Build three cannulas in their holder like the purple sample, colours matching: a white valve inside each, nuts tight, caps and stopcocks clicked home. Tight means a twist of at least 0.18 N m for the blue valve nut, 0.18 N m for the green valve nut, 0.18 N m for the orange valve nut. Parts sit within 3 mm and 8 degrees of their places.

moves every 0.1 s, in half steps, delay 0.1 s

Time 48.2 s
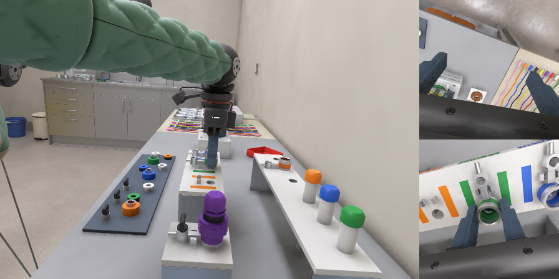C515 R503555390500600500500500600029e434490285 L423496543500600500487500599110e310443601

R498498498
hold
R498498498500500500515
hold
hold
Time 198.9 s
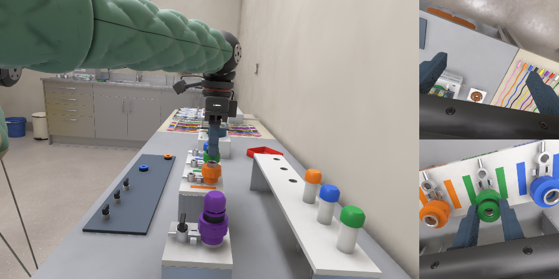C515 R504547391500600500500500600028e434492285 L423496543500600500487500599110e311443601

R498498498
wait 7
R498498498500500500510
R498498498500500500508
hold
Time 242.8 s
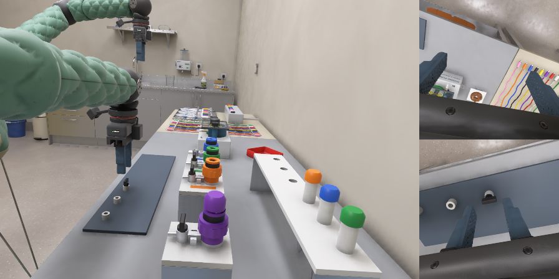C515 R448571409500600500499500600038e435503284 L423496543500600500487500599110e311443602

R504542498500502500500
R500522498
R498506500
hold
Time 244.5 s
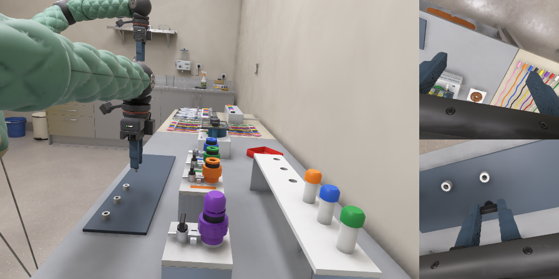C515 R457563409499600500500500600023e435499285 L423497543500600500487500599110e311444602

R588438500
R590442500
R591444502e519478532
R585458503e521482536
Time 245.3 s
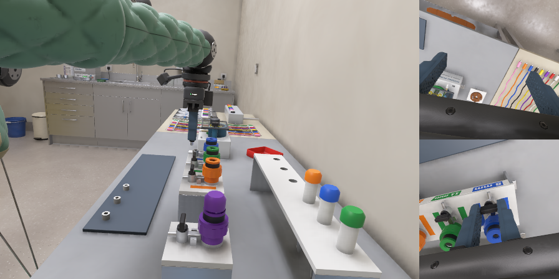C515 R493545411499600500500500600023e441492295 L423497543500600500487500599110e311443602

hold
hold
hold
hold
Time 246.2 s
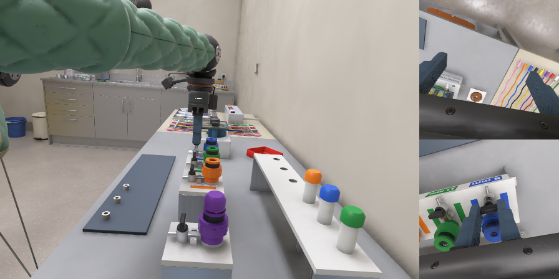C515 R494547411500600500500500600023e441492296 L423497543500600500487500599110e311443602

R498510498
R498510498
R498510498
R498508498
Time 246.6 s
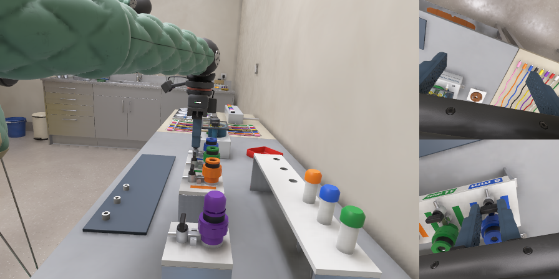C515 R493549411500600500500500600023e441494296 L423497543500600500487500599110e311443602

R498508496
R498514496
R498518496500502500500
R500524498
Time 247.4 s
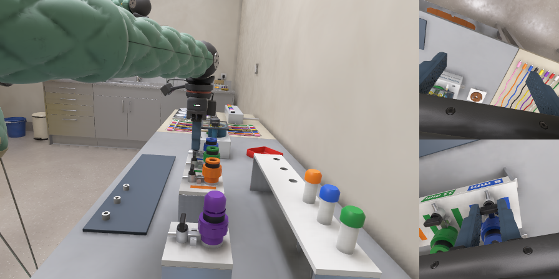C515 R493551411501600500501500600023e441495296 L423496543500600500487500599110e311443602

R500496498
hold
R498496498
hold
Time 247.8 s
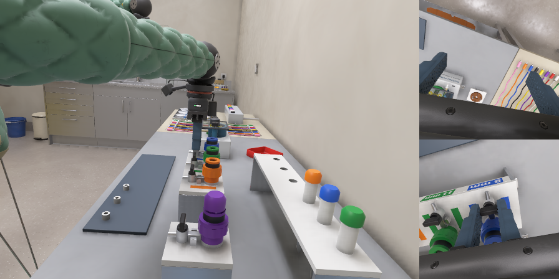C515 R494551411499600500501500600023e441495296 L423497543500600500487500599110e311443602

L494496497
hold
R498496498500500500519
R498496498
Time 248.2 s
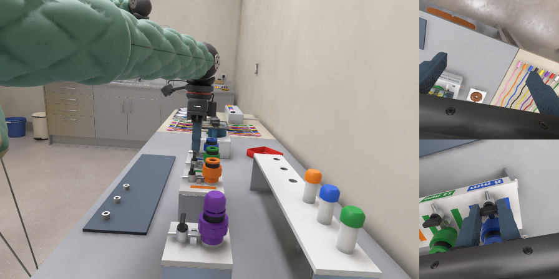C515 R494551411500600500501500600023e441495296 L423497543500600500487500599110e311443602

hold
hold
hold
hold
R500484496
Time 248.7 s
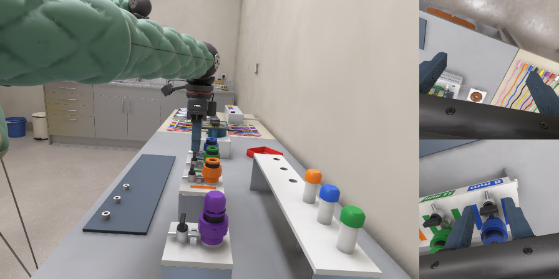C515 R493551411500600500501500600042e441495296 L423497543500600500487500599110e311443602

R501458494
R515438483
R537432461
R557442437
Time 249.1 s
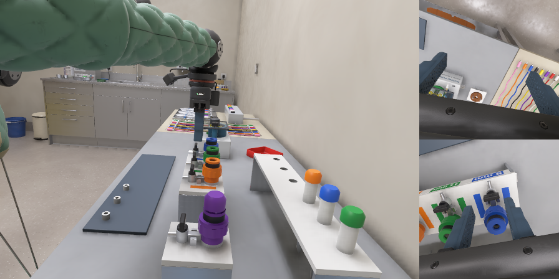C515 R497540407500600500501500600042e440491294 L423497543500600500487500599110e311443602

R572456423502498500500e488492483
R579472417e493492491
R583480413
R581488415
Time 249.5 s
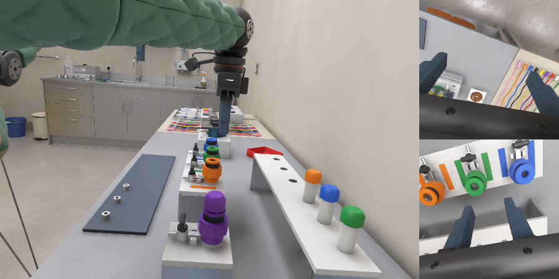C515 R513534391500600501500499600042e437489290 L423497543500600500487500599110e311443602

R583492415
R581496417
R583500413
R581502415
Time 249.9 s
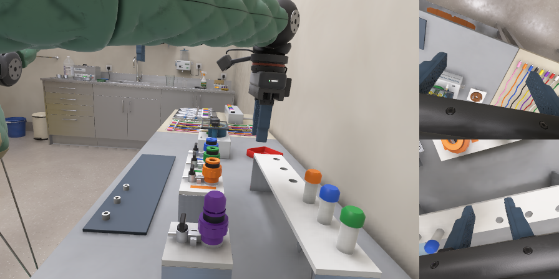C515 R531533373499600501500499600042e437491289 L423497543500600500487500599110e310444602

R577504419e516506523
R568502430e518504527
R550502448e516504525
R529500467
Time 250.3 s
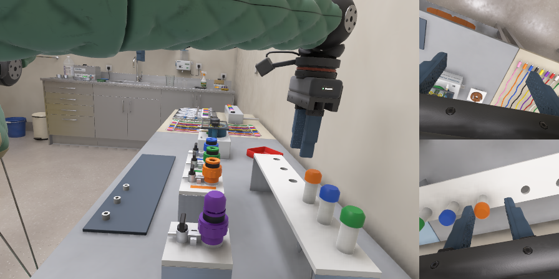C515 R544534360499600501500499600042e438491291 L423497543500600500487500599110e310443602

R511498485
hold
hold
hold
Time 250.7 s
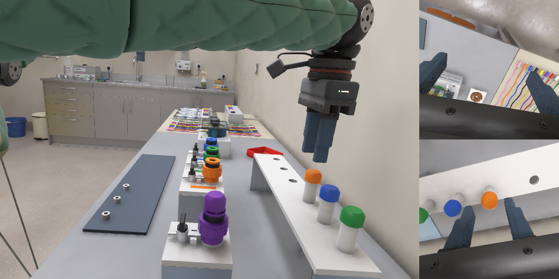C515 R547534357500600501500499600042e438491291 L423497543500600500487500599110e310444602

R506522497
R510544497
R508552497498498500500
R502544498
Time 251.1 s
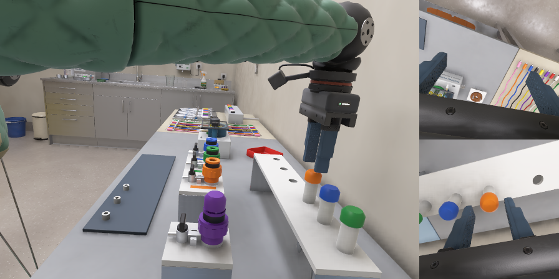C515 R549542357500600500500500600042e439494292 L423497543500600500487500599110e310443602

R498526498
R496506498
hold
hold
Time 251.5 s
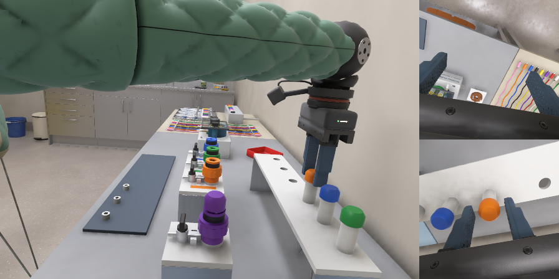C515 R549545357500600500499500600042e439496292 L423497543500600500487500599110e310444602

R498498498502500500460
R498498498502500500460
R498498498500500500460
hold
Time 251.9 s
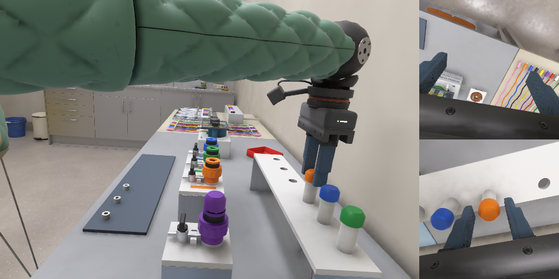C515 R549545357500600500499500600027e439496292 L423497543500600500487500599110e310443602

R498498498500500500490
R498498498500500500490
R498492498500500500490
R498470498
R498442498
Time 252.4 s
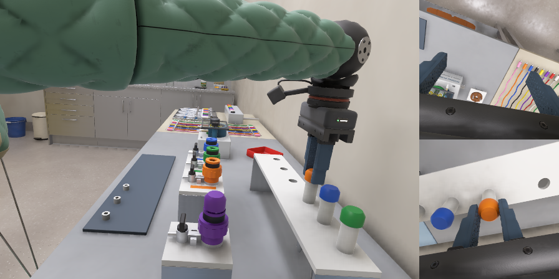C515 R549543357500600500499500600026e439495292 L423497543500600500487500599110e310444602

R498410498
R498390500
R498378500e509452531
R498382498e507448534
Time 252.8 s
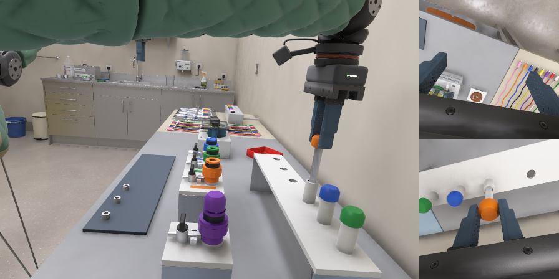C515 R549523357500600500499500600026e439487294 L423497543500600500487500599110e310443602

R498392498
R492408501
R470436507
R445456513
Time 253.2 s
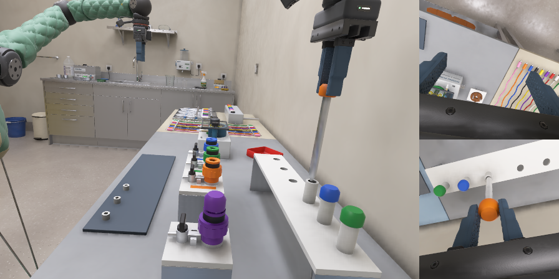C515 R546504358500600500499500600026e439478297 L423497543500600500487500599110e310444602

R415476519
R394482527
R384490530e470502454
R386496532e470502458
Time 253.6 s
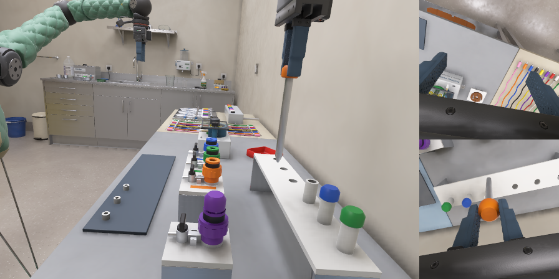C515 R527501363501600500499500600026e431477286 L423497543500600500487500599110e310444602

R388502534
R396506531
R420512523
R447512513
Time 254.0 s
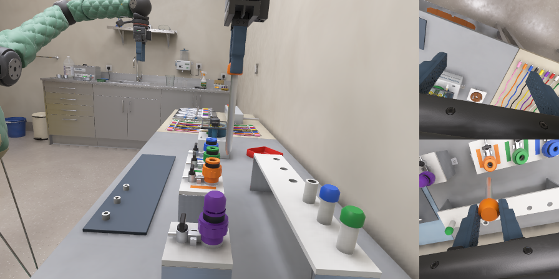C515 R508502369501600500499500600026e426478279 L423497543500600500487500599110e310443602

R470510507
hold
R498498498500502500500
hold
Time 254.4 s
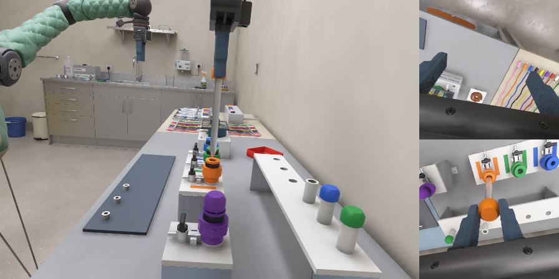C515 R504504371500600500500500600026e425479277 L423497543500600500487500599110e311443602

hold
R496498498
R498500498
R498502500
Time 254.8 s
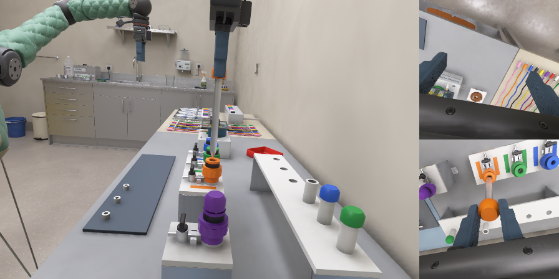C515 R503504371500600500500500600026e425479276 L423497543500600500487500599110e311443602

R498506500
R498508498
R498510498
R498510498
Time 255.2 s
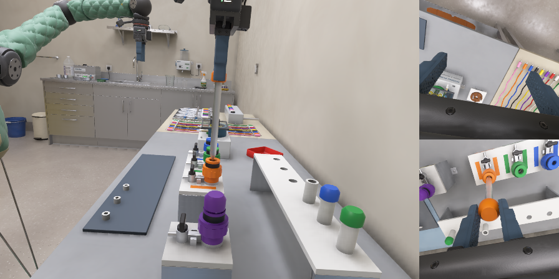C515 R504506371500600500500500600026e425480276 L423497543500600500487500599110e311443602

R498510498
R498506498
hold
hold
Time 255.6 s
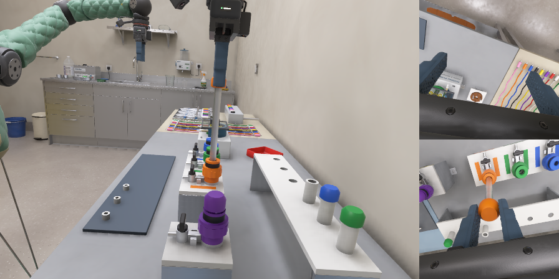C515 R504508371500600500500500600026e425481276 L423497543500600500487500599110e311443602

R498500498
R498518498e504506504
R498542498e504516500
R498564498e504528496
R498576498e506532497
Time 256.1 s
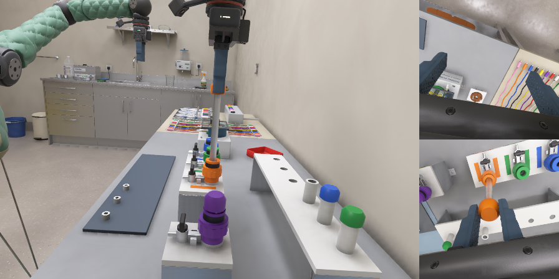C515 R504514371500600500500500600026e424484275 L423497543500600500487500599110e311443602

R498584496e506536497
R498584498e506538497
R498582498e504536496
R496572498
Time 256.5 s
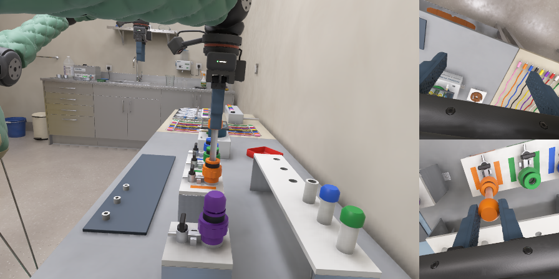C515 R504532371500600500500500600026e424491273 L423497543500600500487500599110e311443602

R496556498
R498536498
R498518498
hold
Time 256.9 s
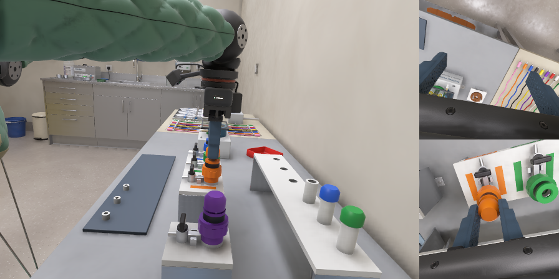C515 R503543371500600500500500600026e424494272 L423497543500600500487500599110e311443602

hold
R498498498500500500515
hold
hold
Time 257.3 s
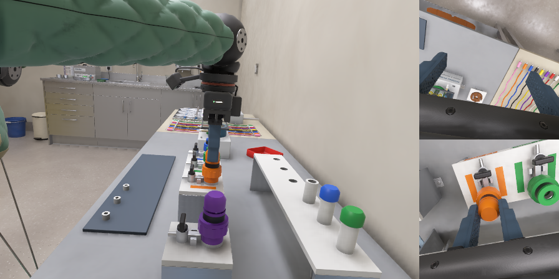C515 R503543371500600500500500600037e424494272 L423497543500600500487500599110e311443602

hold
R498494500
R500476500
R502456496
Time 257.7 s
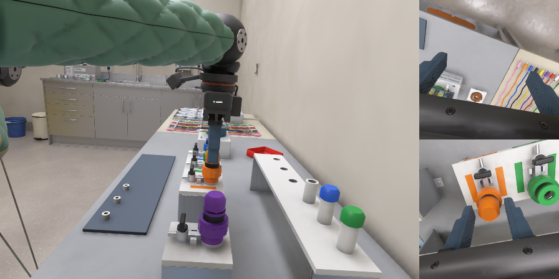C515 R504542371500600500500500600041e424494272 L423497543500600500487500599110e311443602

R514452481
R531460463
R549474444
R562482430e505496506
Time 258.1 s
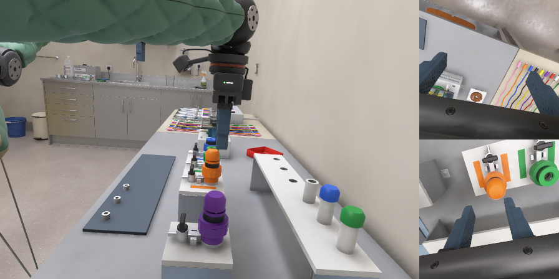C515 R510533364500600500500500600041e424492272 L423497543500600500487500599110e311443602

R568492426e507500507
R570494424e511502511
R570496424e513502515
R571498422
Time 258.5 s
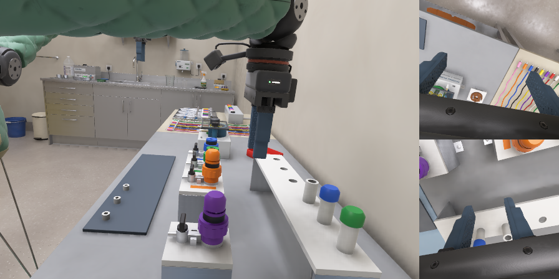C515 R525533348499600500500500600041e424491273 L423497543500600500487500599110e311443602

R569502422
R568502424
R568504426
R562504432
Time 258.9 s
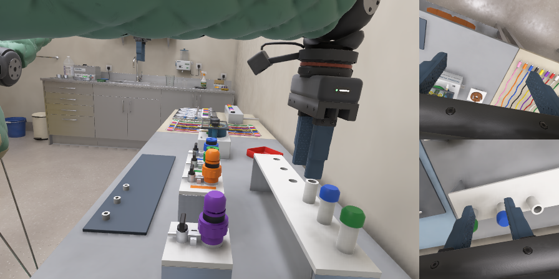C515 R540534332499600500500500600041e427492276 L423497543500600500487500599110e310444602

R546504450500502498500
R531502463
R515500483
R503496494
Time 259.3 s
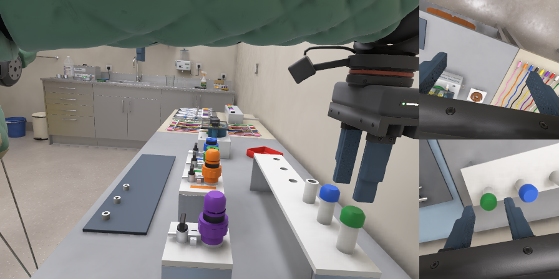C515 R547535324500600501501499600041e429493278 L423497543500600500487500599110e310444602

hold
R498496500
hold
hold
hold
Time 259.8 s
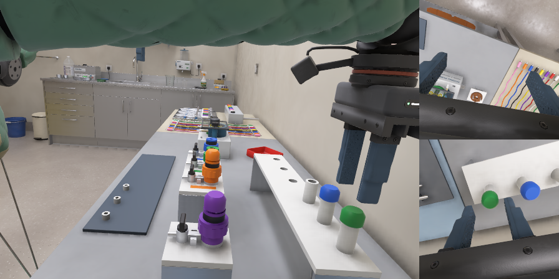C515 R548535324500600500501500600041e429493278 L423497543500600500487500599110e310444602

R498498502
hold
hold
hold
R502520500
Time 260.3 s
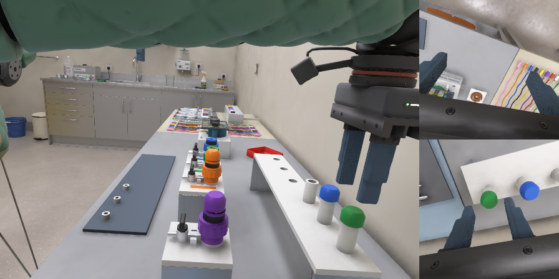C515 R548535325500600500501500600041e429493279 L423497543500600500487500599110e310444602

R506542497
R506550497e513516515
R500540498e511514511
R498522500
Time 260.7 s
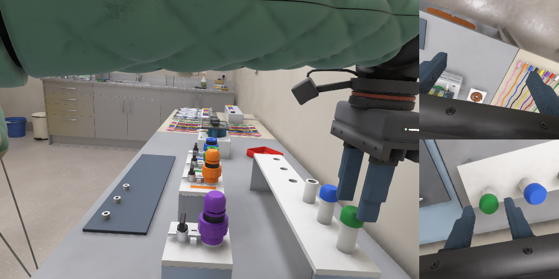C515 R549543324500600500501500600041e430496279 L423497543500600500487500599110e310443602

hold
hold
hold
R498496500500500500460
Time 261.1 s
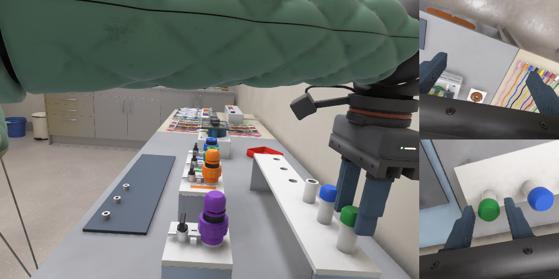C515 R549545324500600500501500600041e430497279 L423497543500600500487500599110e310443602

hold
hold
hold
hold
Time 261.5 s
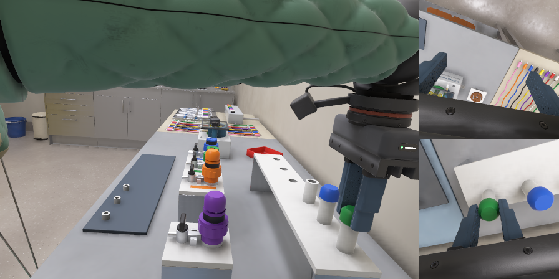C515 R549545324500600500501500600026e430497279 L423497543500600500487500599110e310443602

hold
R496492500
R496470500
R498442500
R498412500
R498394500
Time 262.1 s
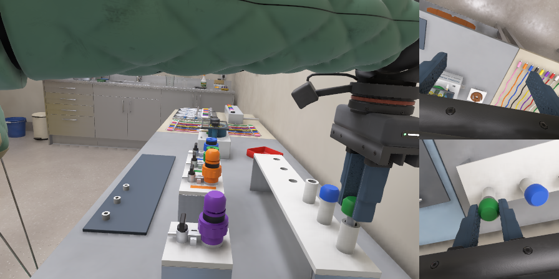C515 R549538325500600500501500600026e430493280 L423497543500600500487500599110e310443602

R498384500
R498384500
R498394498
R494412503e515460533
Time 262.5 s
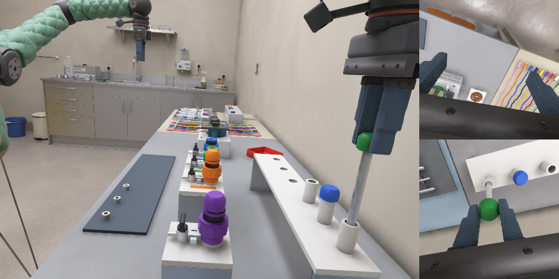C515 R549515325500600500501500600026e431484283 L423497543500600500487500599110e310443602

R483434517
R471456539
R455474562500498500500
R443482581
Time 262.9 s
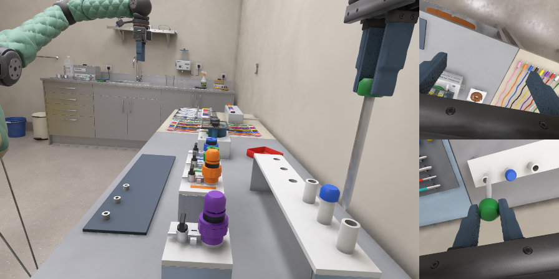C515 R545503330500600500501500600026e430479284 L423497543500600500487500599110e310443602

R434488590
R432492594
R432492594e507498509
R434496594e509494515
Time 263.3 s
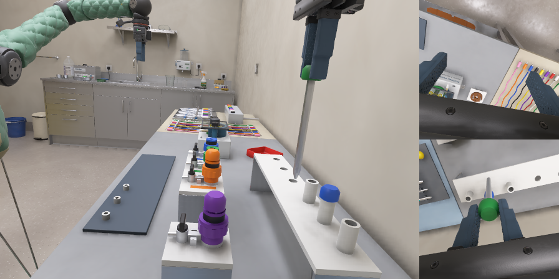C515 R532501349501600500500500600026e429479282 L423497543500600500487500599110e310443602

R432498596e512494517
R434500594e514494521
R434498594e518498525
R434500592e521500528
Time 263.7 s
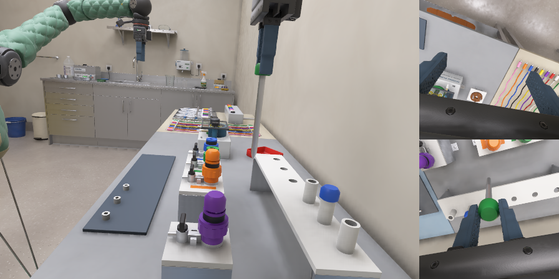C515 R519501368501600500500500600026e430477284 L423497543500600500487500599110e311443602

R434502592e523498532
R441506583e521494532
R451508564e521500528
R469510539e516506521
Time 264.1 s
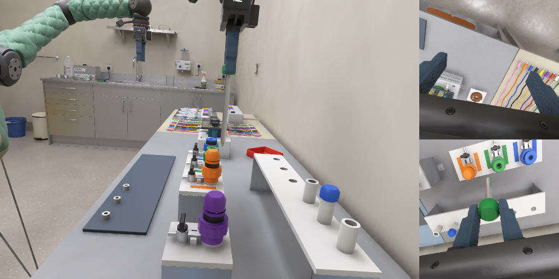C515 R506502387500600500500500600026e432475288 L423497543500600500487500599110e311443602

R483508518
R492502505
R498496498500498500500
hold
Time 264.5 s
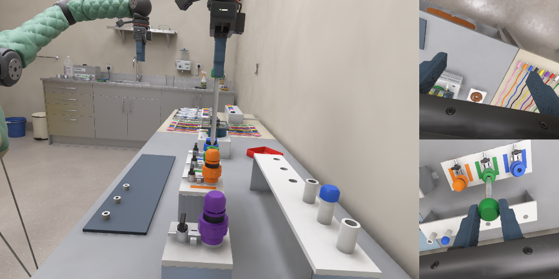C515 R504504391500600500500500600026e433476289 L423497543500600500487500599110e311443602

hold
hold
hold
R497496494
